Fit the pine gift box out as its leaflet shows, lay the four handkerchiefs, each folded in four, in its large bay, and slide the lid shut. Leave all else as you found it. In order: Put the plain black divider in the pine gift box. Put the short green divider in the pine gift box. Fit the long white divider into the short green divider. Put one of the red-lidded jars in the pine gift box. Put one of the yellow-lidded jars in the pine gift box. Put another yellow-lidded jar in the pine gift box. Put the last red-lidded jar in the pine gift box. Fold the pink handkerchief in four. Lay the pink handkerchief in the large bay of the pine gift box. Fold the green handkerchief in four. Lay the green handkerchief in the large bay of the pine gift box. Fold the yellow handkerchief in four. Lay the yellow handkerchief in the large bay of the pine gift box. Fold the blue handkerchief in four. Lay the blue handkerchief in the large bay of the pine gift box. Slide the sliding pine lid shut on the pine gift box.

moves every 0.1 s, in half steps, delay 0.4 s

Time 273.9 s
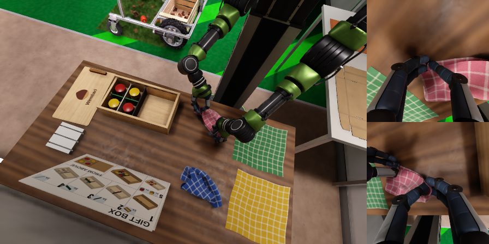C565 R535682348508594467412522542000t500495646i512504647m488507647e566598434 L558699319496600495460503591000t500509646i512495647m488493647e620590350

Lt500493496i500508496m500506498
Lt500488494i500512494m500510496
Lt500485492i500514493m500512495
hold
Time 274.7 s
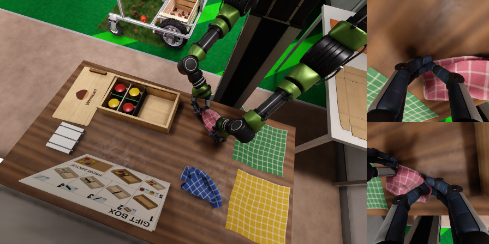C565 R535682348508594467412522542000t500495646i512504647m488507647e566598434 L558699319496600495460503591000t500504645i512499647m488493646e620590349

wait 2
L503496503
L503490503
L503484500
L503478500
L503474500
L503472500
L504472499
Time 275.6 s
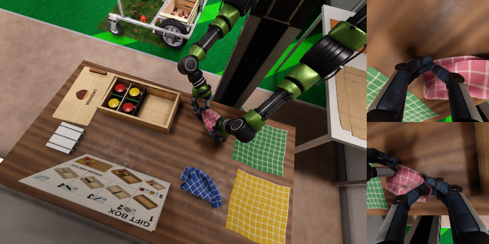C565 R535682348508594467412522542000t500495646i512504647m488507647e566598434 L558699319496600495460503591000t500504645i512499647m488494646e620591350

L504474499
L501478499
L501484501
L500488500
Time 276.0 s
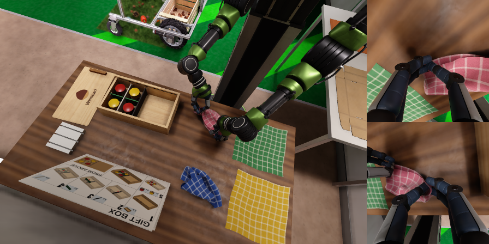C565 R535682348508594467412522542000t500495646i512504647m488507647e566598434 L558695319496600495460503591000t500504645i512499647m488494646e623593352

L501492501
hold
hold
hold
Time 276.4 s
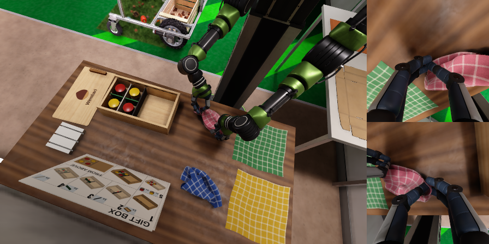C565 R535682348508594467412522542000t500495646i512504647m488507647e566598434 L558691319496600495460503591000t500504645i512499647m488494646e626594354

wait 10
R500496500 L503496500
R501494499 L506492500
R500488497 L509484497498498504500
R500482494499498501500 L511476497497498506500
R499474493 L516466496497500508500
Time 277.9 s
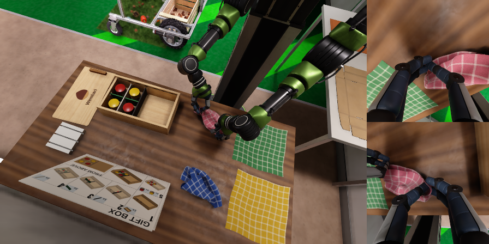C565 R535682348508594467412522542000t500495646i512504647m488507647e566598434 L558691319496600495460503591000t500504645i512499647m488494646e626594354

R499470490497500503500 L517460495496500510500
R499468490497500503500 L520458495496500510500
R499468490497500503500 L519458493494500508500
R499468490497500503500 L520458492494500508500
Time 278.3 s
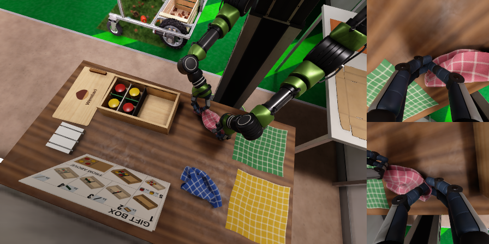C565 R534680347508594467412522541000t500495646i512504647m488507647e566598434 L559688318494600494459503591000t500504645i512499647m488494646e629595356

R497468489497500503500 L520458492493500510500
R497468489497500503500 L520458492493500510500
R497468489497500503500 L519456493494500511500
R499466490496500504500 L518454496496500510500
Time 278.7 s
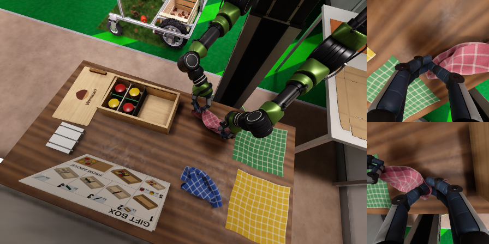C565 R534675345507594465411521541000t500495646i512504647m488507647e566598435 L562681317489599492459503591000t500504645i512499647m488494646e635598360

R499462490496502504500 L518452496494498511500
R499454490494502506500 L518446496494498514500
R499448490494502506500 L518440499494498517500
R499442490491500505500 L518434499494500520500
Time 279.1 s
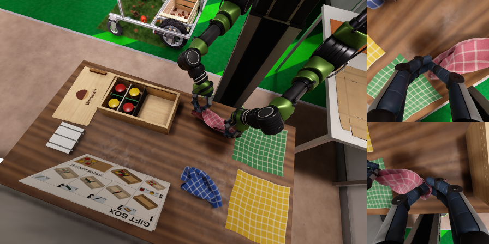C565 R533669343505593464411521541000t500495646i512504647m488507647e566598435 L565674315483598488459504591000t500504645i512499647m488494646e641600365

R500440489491500505500 L520432500492500521500
R500438489491502505500 L517432500492500521500
R502438490493502507500 L517432500492498521500
R499438490493502507500 L517432500492498521500
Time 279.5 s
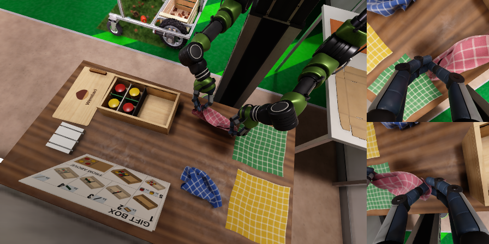C565 R533662341502592461411519541000t500495646i512504647m488507647e567597437 L567665314475596485457503590000t500504645i512499647m488494646e646601369

R499438490493502507500 L517434500492498521500
R499438490491502508500 L517432500492500521500
R500440492493500507500 L517434500494500520500
R500444492491500505500 L516438502495500518500
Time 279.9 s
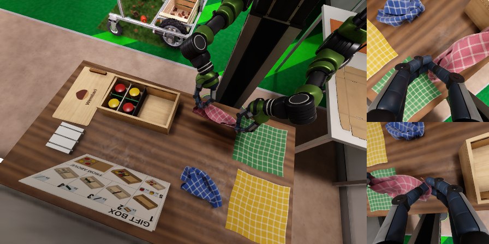C565 R533652339498590457410518541000t500495646i512504647m488507647e568596439 L570654314464591481457502590000t500504645i512499647m488494646e652601375

R500452492493500504500 L513446502497498517500
R500464494 L510460502495498513500
R500474497497500503500 L507472502497500508500
L504484502497500506500
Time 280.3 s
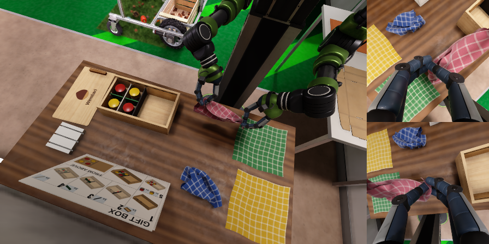C565 R532642337494588453410516541000t500495646i512504647m488507647e568596441 L572643314453585477456500590000t500504645i512499647m488494646e656601380

hold
hold
R501498501
hold
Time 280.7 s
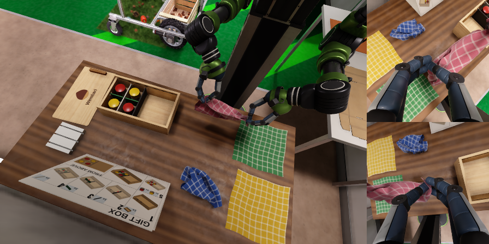C565 R532636336493587451410515540000t500495646i512504647m488507647e568596442 L574636314448582475456499590000t500504645i512499647m488494646e658601383

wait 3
Rt500516492i500487494m500488495 L500498500
R500500500499500501500t500504496i500498497m500499498 L500496500
R499502499t500486499i500515499m500514499 L497492500501498501500
R499504499t500479499i500520499m500522499 L496490498501496501500
R496504498499498501500t500474500i500526500m500522500 L494486497500494503500
R494504497t500484500i500516500m500513500 L493484498500494503500
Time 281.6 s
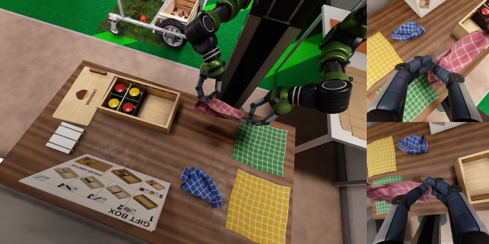C565 R532635336493587451410515540000t500495646i512504647m488507647e568596442 L574635314447581475456499590000t500504645i512499647m488494646e658601384

R494504497497498503500t500493500i500508500 L493482498500494503500
R494506497496498501500m500501500 L493482498500494503500
R494506497496496501500 L492480497501494504500
R494506497 L492480497501494504500
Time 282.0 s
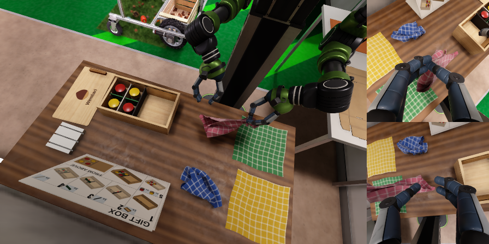C565 R531636335492586450410515540035t500473645i512525646m488526646e568596442 L573634313447581474454498589000t500504645i512499647m488494646e658601383

R497504497499496501500 L492480497501494504500
R497506497497496503500 L493480496500494503500
R496512498490488504500 L490476493501490504500
R494520500484480507500 L488470490500488506500
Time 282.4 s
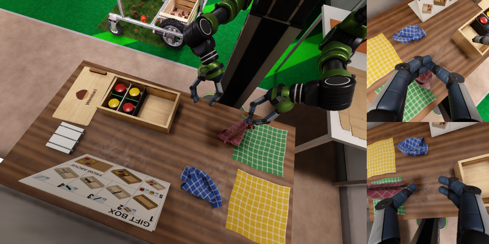C565 R530637334492585448409515538042t500470645i512529646m488529646e568596441 L572631312446580473451497587000t500504645i512499647m488494646e658601383

R494526500479474509500 L483466488501486507500
R497530500477470511500 L482464487501486507500
R497530500474470511500 L481464485501484507500
R497530500474470511500 L482464484501484507500
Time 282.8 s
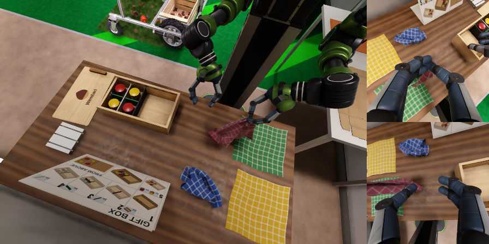C565 R530639333493584445407515534042t500470645i512529646m488529646e568596440 L570627311446579471447495585000t500504644i512499647m488494646e657601382

R496530501474470511500 L483462485501484507500
R497530503477468511500 L483462485501486507500
R498530504477468511500 L482462487501486507500
R501528504476470512500 L482462487501484507500
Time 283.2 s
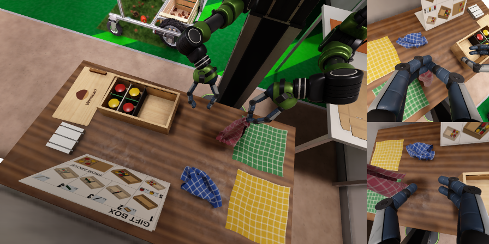C565 R529643333499575434402512516042t500470645i512529646m488529646e569597437 L567622309445577467440492580000t500504644i512499647m488494646e656601381

R504528507473474512500 L482464490500484506500
R505526509469476511500 L483464491500484506500
R505524511467480509500 L485466493500484506500
R505522511466480510500 L485466493500484506500
